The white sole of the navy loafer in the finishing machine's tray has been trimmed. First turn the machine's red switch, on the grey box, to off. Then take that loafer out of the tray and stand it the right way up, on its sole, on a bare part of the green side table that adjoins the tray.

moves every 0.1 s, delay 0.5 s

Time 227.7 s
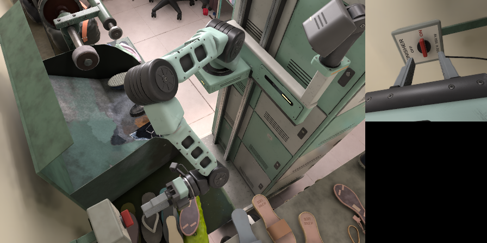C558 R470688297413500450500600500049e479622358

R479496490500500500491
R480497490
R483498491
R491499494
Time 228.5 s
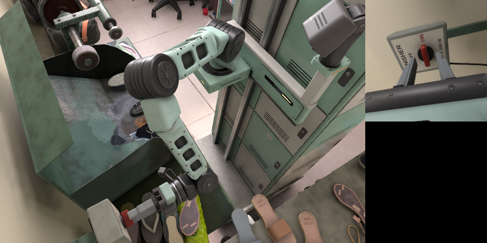C558 R460687292413500450500600500040e479618360

hold
hold
hold
hold
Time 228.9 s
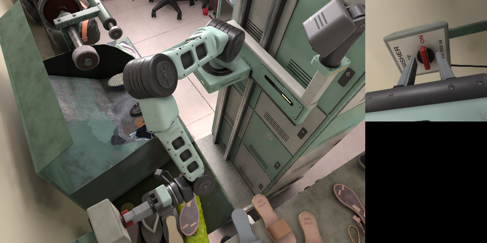C558 R459687291413500450500600500040e479618360

hold
hold
hold
hold
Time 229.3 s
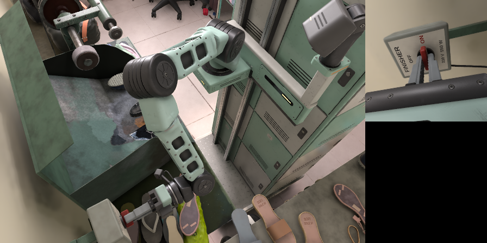C558 R459687292413500450500600500010e479618360

R502499501
hold
hold
R502499501510500505500
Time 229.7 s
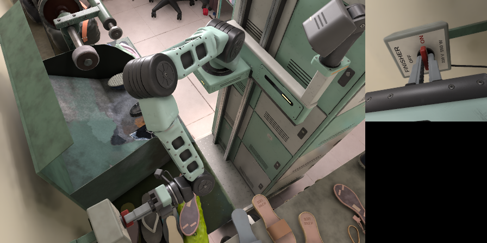C558 R459687292413500450500600500011e479618360

R502499501521500512500
R502499501535500519500
R502499500544500525500
R502498500550500528500
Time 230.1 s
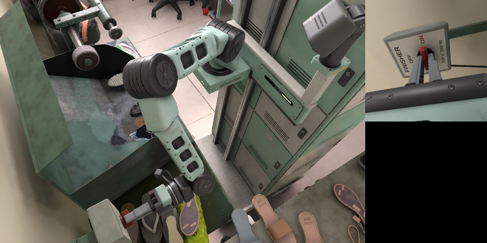C558 R459687292413500450500600500011e479618360

R503498500552500529500
R503498500552500529500
R503498500550500528500
R503498500542499524500
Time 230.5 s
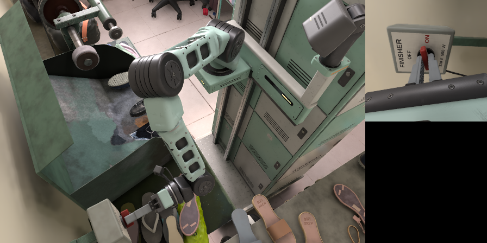C558 R459687292413500450478590539011e486614357

R503498500533499519500
R503498500518499511500
hold
hold
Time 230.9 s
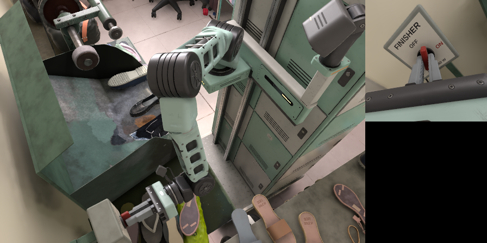C558 R459688292413501451454532582011e497610354

hold
R503498500502499502529
hold
hold
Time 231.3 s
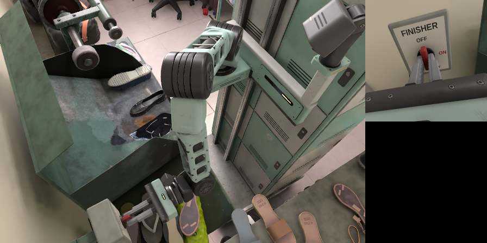C558 R459688292413501451451500587011e501608352

hold
R501498500
hold
hold
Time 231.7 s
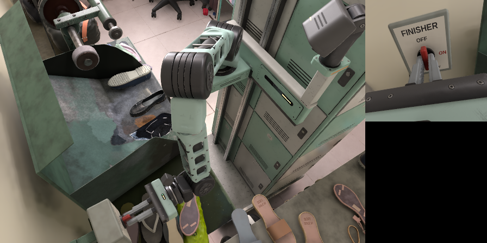C558 R459687292413501451451499587019e502608352

hold
hold
hold
hold
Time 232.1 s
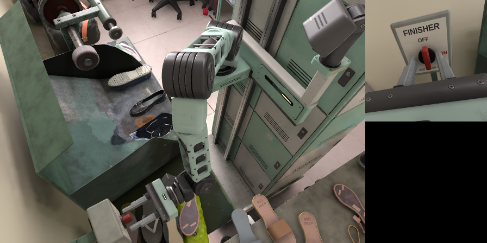C558 R459687292413500450450498587040e502608352

hold
hold
hold
hold
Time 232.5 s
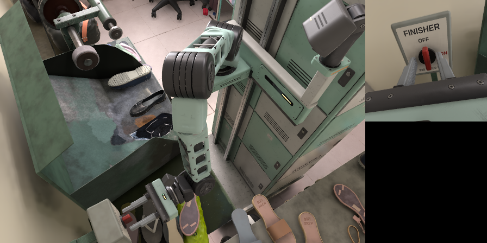C558 R459687292413500450450497587040e502608352

hold
hold
hold
hold
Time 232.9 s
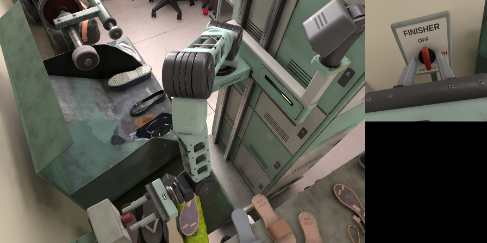C558 R459687292413500450450497587040e502608352

hold
hold
hold
hold
